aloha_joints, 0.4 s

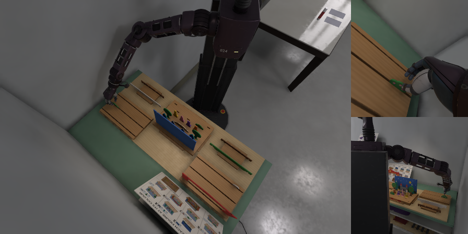R joints -21 75 -13 60 98 -13 -4, 322 -644 936, 5 -3 -100, 85 -52 6, 17, tips 13 25 104, 20 55 106, 5 54 105, -8 33 55, -18 33 50. Torso joints 845. Base. Camera 846 -173 1953, -42 -6 -90, -14 99 0
[-0.374, 1.307, -0.224, 1.048, 1.711, -0.221, -0.072, 0.21, 0.013, 0.025, 0.104, 0.020, 0.055, 0.106, 0.005, 0.054, 0.105, -0.008, 0.033, 0.055, -0.018, 0.033, 0.050, 0.845, 0.000, 0.000, 0.000]

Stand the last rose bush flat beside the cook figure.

[-0.240, 1.178, -0.208, 0.925, 1.708, -0.282, -0.250, 0.09, 0.013, 0.029, 0.104, 0.020, 0.049, 0.106, 0.005, 0.049, 0.105, -0.009, 0.033, 0.054, -0.018, 0.033, 0.050, 0.845, 0.000, 0.000, 0.000]
